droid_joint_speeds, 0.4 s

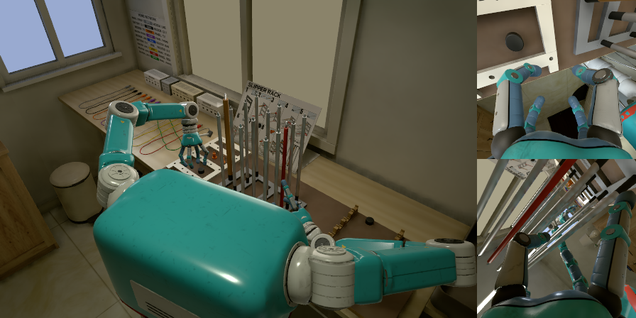R joints 59 59 -96 136 -59 -42 27, 361 -49 181, 53 85 -2, -85 53 0, 30, tips 0 -22 123, 94 0 111, 0 21 123, -97 0 108. L joints 83 64 -97 68 -53 84 -57, 481 371 115, -32 -27 -91, 36 -92 14, 65, tips 0 40 123, 38 0 123, 0 -38 124, -38 0 123. Torso joints 442. Base. Camera -363 -321 946, 69 40 -61, 48 -88 -3

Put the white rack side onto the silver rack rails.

[-0.15, 0.54, 0.14, -0.03, -0.71, 0.32, 0.79, 0.68, 0.000, 0.000, 0.000, -0.003, 0.000, 0.003, 0.000, 0.000, 0.000, 0.000, 0.000, 0.000, -0.04, -0.18, 0.08, -0.16, -0.53, -0.14, -1.50, 0.46, 0.000, 0.000, 0.000, 0.000, 0.000, 0.000, 0.000, 0.000, 0.000, 0.000, 0.000, 0.000, 0.000, 0.000, 0.000, 0.000]
